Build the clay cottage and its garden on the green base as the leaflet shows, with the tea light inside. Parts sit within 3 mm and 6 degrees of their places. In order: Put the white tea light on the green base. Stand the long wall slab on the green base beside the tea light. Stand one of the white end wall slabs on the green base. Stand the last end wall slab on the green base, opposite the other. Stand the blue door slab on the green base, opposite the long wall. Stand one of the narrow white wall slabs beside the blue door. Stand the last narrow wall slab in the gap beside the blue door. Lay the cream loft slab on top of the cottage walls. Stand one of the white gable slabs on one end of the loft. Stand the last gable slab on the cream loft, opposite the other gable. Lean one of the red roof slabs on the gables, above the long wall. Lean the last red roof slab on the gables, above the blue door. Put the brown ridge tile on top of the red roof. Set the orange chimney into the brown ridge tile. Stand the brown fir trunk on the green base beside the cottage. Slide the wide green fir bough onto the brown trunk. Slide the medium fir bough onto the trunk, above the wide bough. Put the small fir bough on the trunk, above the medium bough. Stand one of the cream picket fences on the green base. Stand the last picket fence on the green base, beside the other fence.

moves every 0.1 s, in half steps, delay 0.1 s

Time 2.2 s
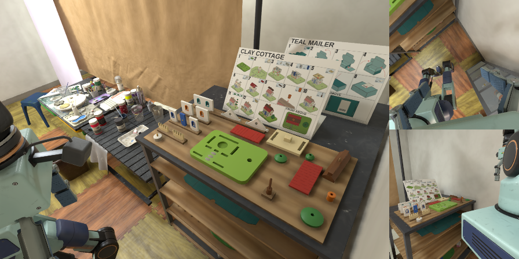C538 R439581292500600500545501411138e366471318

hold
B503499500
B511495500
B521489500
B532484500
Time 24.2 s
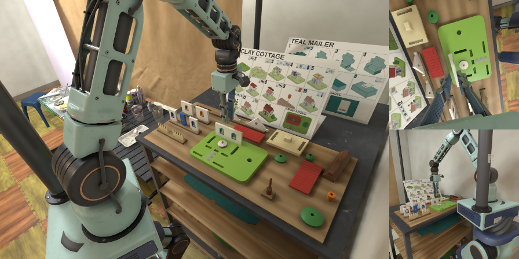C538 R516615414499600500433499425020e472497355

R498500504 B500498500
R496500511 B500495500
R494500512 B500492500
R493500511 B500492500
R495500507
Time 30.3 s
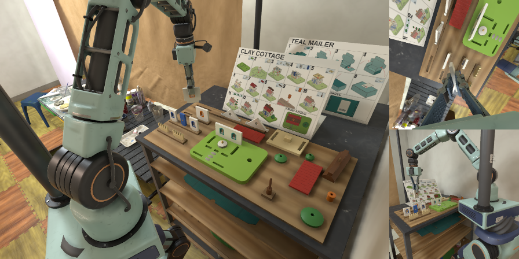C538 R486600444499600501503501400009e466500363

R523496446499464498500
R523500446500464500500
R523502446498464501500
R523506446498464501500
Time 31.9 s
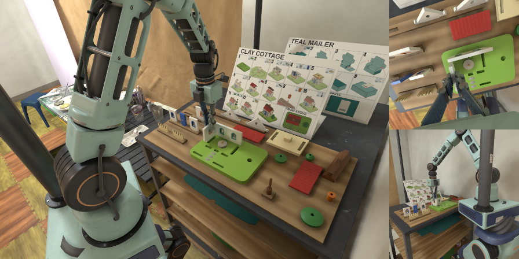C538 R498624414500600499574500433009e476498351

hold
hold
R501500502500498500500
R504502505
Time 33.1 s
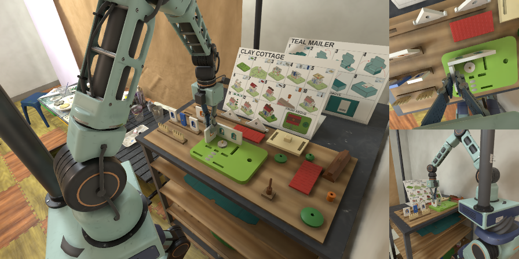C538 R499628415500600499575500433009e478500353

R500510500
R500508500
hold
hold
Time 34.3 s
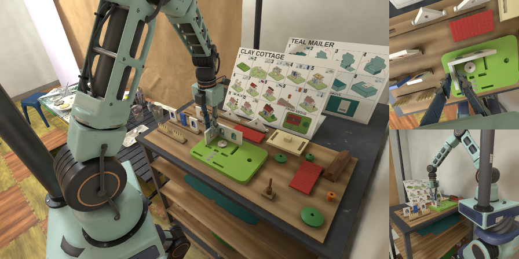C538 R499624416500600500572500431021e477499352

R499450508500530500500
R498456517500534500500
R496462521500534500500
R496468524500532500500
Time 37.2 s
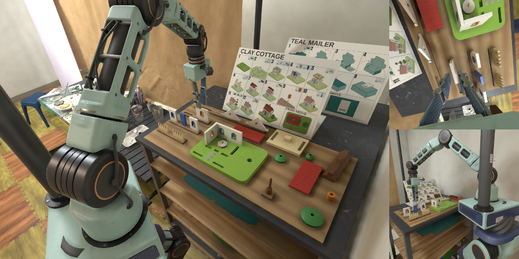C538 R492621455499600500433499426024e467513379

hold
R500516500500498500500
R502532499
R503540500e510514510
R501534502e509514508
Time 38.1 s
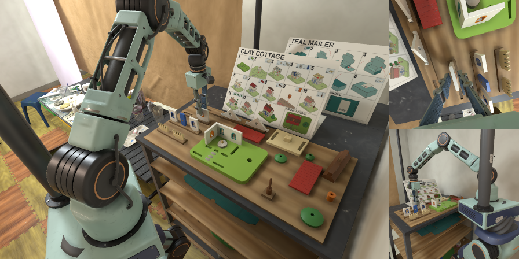C538 R492630454499600500433499425024e469517382

hold
R501500502499500498476
hold
R500500500
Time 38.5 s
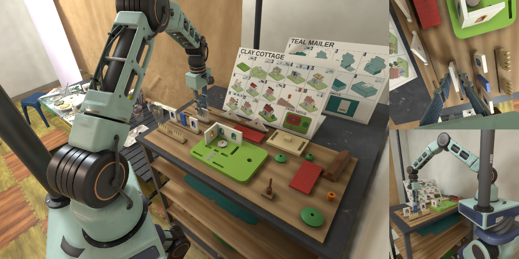C538 R492630455500600499433499425014e469517382

hold
hold
hold
R500486500
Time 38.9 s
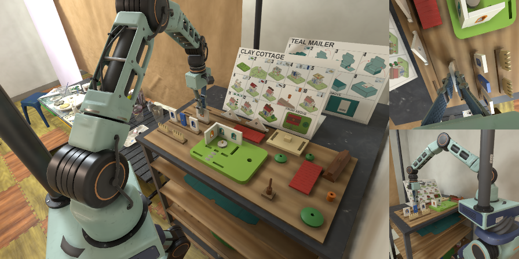C538 R492630455500600499433499426009e469517382

R500462500500498500500
R502442496500490500500
R504434489500478500500
R508436481500472500500
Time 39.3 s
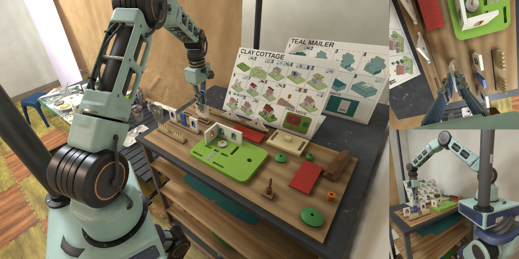C538 R493619454500600500440500420009e468512378

R511444473500470500500
R517452463500468500500
R520460455498466501500
R522464451498464501500
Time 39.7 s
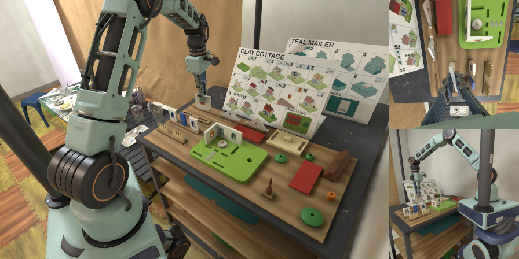C538 R495609447500600500458500409009e469505369

R524472447498464501500
R524478447500464500500
R524482447500466500500
R524484447498466501500
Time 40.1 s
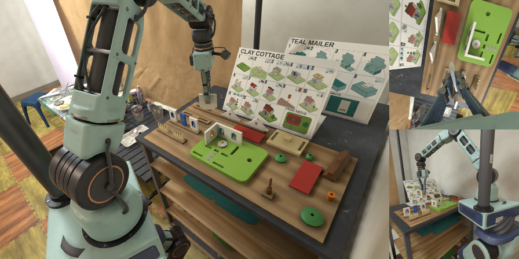C538 R501604436500600501484501401009e470499359

R526488446498464501500
R524490447500464500500
R523492446499464498500
R524494444497466500500
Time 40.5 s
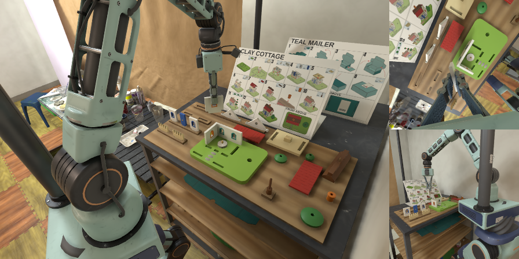C538 R507601422500600501515501401009e470495351

R526496446498466501500
R527500445500464500500
R527504445500464500500
R526510443497464500500
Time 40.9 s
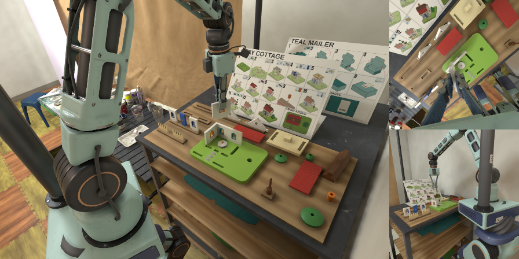C538 R513601410499600501541501409009e470493344

R524518444499466498500
R521528450500468500500
R520538455500468500500e522502482
R516552466498468501500
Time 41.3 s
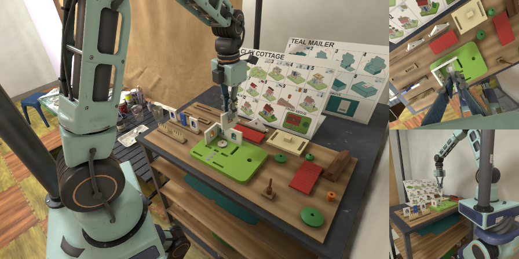C538 R518607399499600500563501422009e472492339

R509560480500470500500
R504566489499478498500
R502566496499490498500
R500552500
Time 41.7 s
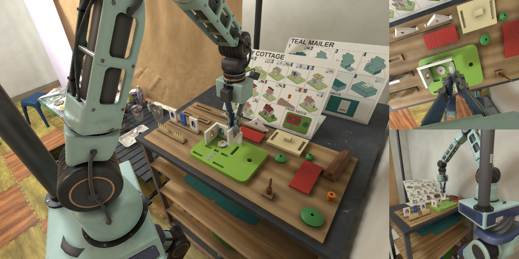C538 R519621396499600499575500433009e480496341

R500522500
hold
hold
hold
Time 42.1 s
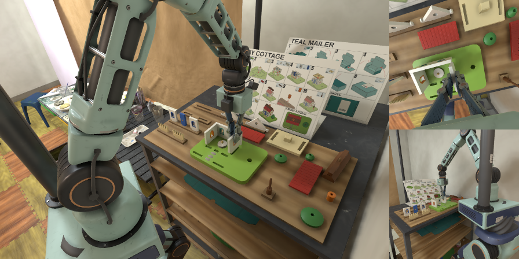C538 R519624396499600500574500433009e481497342

hold
R503500503
R504502505503500500500
R503502503
R503502503
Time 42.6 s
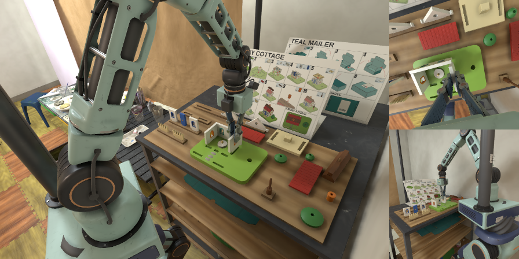C538 R520624397499600501574501433009e481497342

R501504502
R501508502
R500510500
R500510500
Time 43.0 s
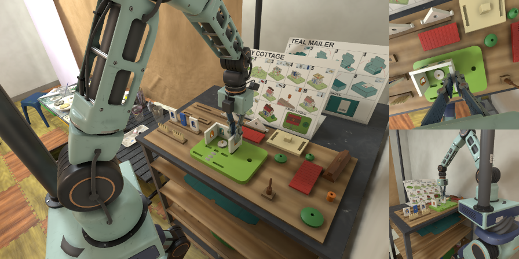C538 R520626397499600501574501433009e482498343

R500512500
R500512500
R500510500
R500508500
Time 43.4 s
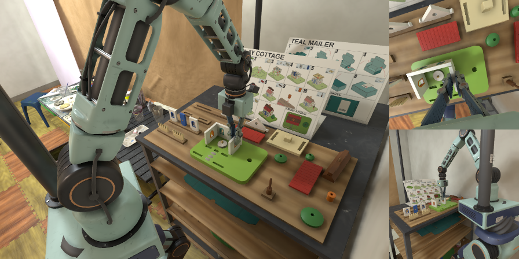C538 R520628397499600501574501433009e483499344

hold
hold
hold
R500500500500500500511
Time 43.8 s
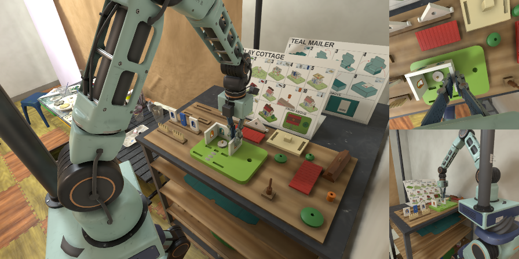C538 R520629397499600501574501433009e484499344

hold
hold
hold
R500484500
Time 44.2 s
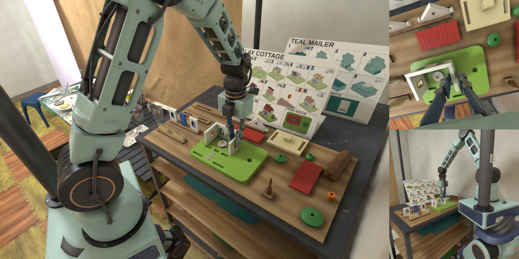C538 R520629397499600501574501433020e484499344

R500454500500502500500
R495436504500510500500
R488434510500520500500
R478444523500528500504
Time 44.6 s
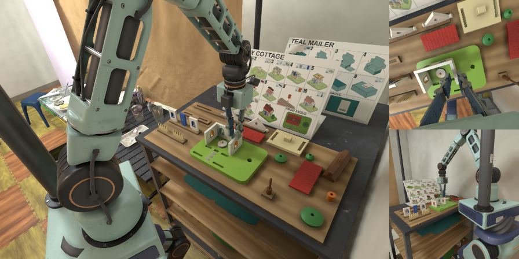C538 R518616399500600501567501426020e477495341

R466456535500534500500
R460470543498536501500
R455480546498536501500
R455488546500536500500
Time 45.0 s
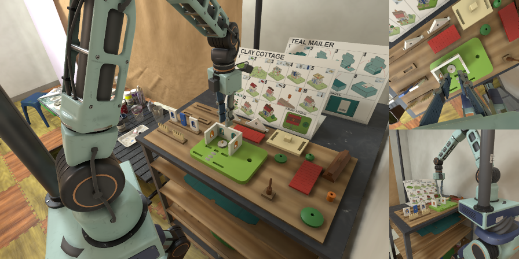C538 R510610407500600500548501412024e471493343

R457494545500538500500
R458496544501538502500
R458498544501536502500
R457498542500536500500
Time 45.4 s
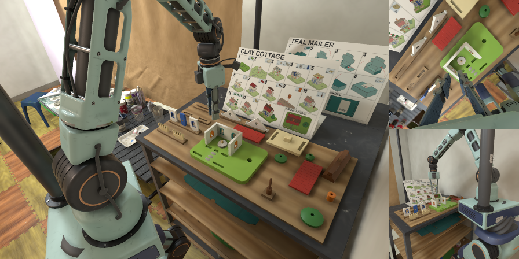C538 R500609417500600500518500402024e468493348

R457500545500536500500
R458500544501536502500
R459500541501536502500
R459498541500536500500
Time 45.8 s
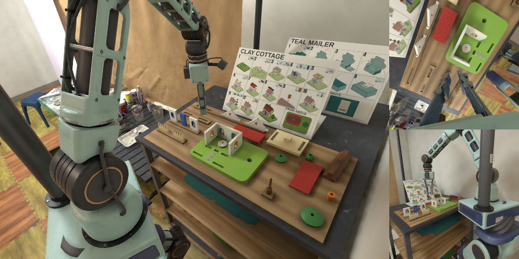C538 R492608426499600500494500400024e465495354

R457498542500536500500
R457500545500536500500
R457502545500536500500
R455506546501536502500
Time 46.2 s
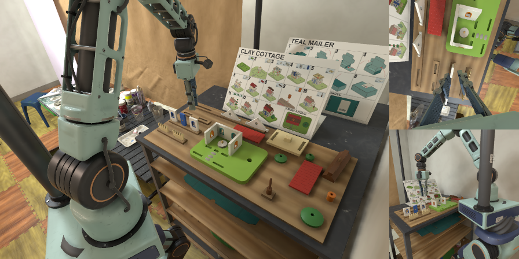C538 R481609436500600500463500407024e462497361

R455512546501538502500
R457522545500536500500
R462534539500532500500
R473542530502530499500
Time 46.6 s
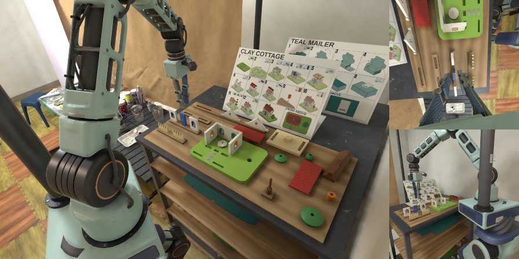C538 R473613444499600499443499418024e459501369

R482548519502526499500
R493538508501516502500
R498520501501506502500
hold
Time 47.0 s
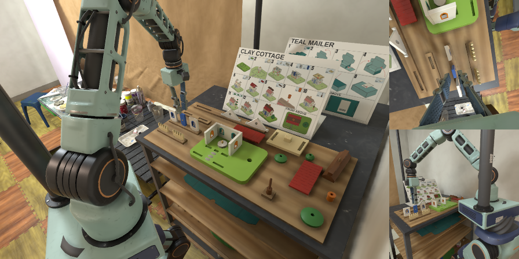C538 R470621447499600500432499427024e458505374

hold
hold
hold
R498516501
R498532501500498500500
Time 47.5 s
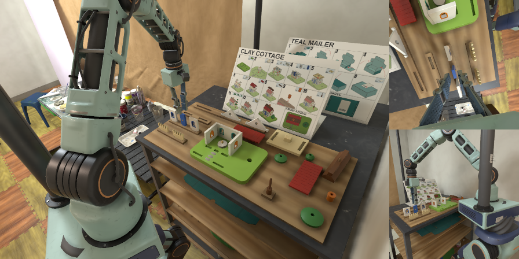C538 R470622447499600500432500426024e458505374

R500538500
R500534500e510514512
R499526498
R500516500
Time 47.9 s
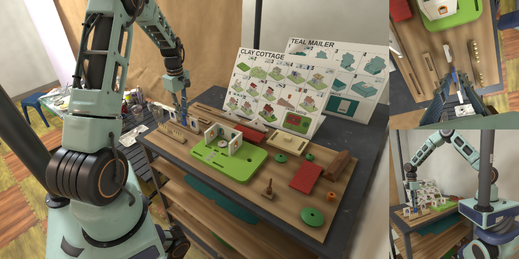C538 R470630447499600500433499426024e459508377

hold
hold
R500500500500500500476
hold
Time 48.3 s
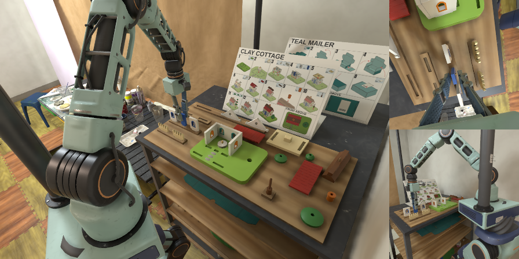C538 R470630447499600500433499426022e459508377

hold
hold
hold
hold
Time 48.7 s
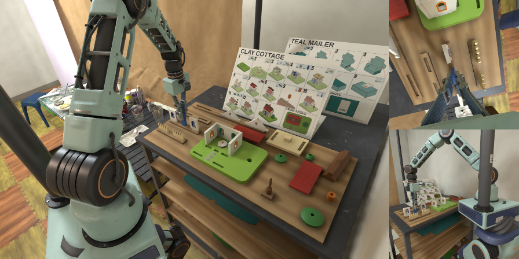C538 R470630447499600500433499426008e459508377

R502496499
R502474499
R502446499
R503422495
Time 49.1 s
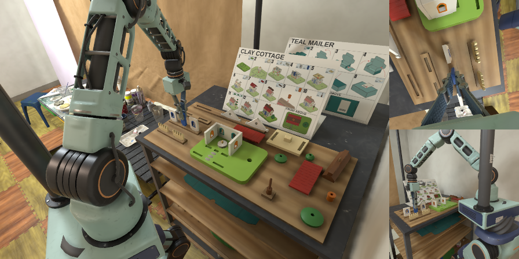C538 R470624447499600500433500426008e459506375

R509410485
R521416465
R536428446
R548450428
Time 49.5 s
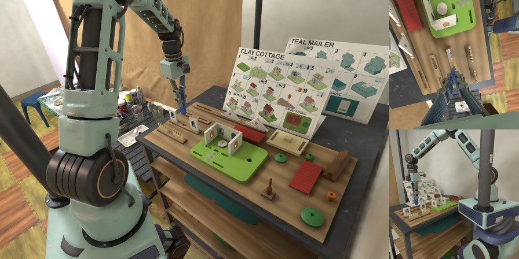C538 R475606440499600501433500426008e457497363

R553466419
R556482414
R558492412
R559502411
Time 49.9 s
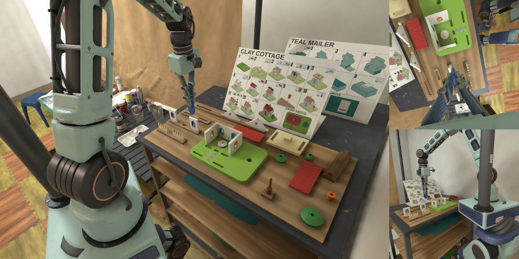C538 R487602422499600501433500426008e457491350

R559512411499500498500
R553528419
R548542428
R539560446
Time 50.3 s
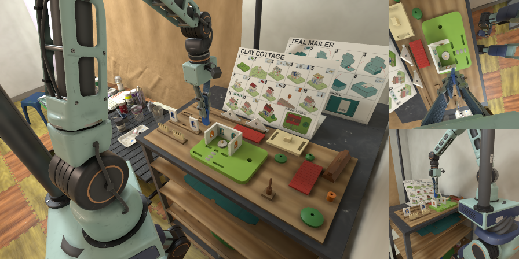C538 R499607404499600501433500426008e459489343

R525570464
R513572482
R505562493
R502536499
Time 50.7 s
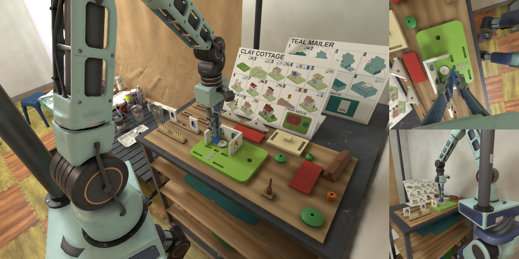C538 R503623399499600500433500426008e465492348

R499512498
hold
hold
hold
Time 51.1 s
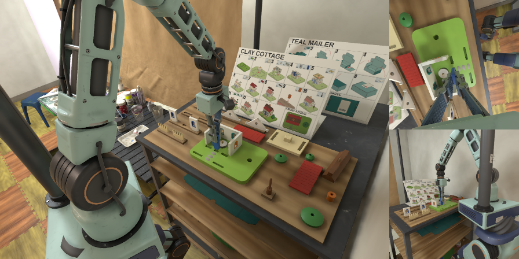C538 R503624398500600500433500426008e465493348

R498500501
R497504503498498501500
R498508501
R500510500
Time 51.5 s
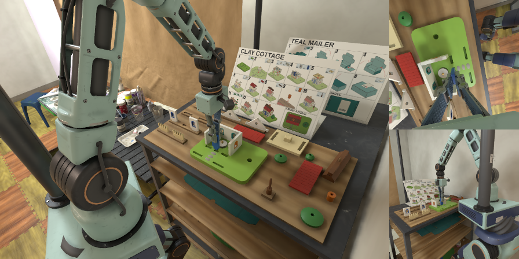C538 R503625399499600499434499425008e466493349

R500510500
R500510500
R500510500
R500512500
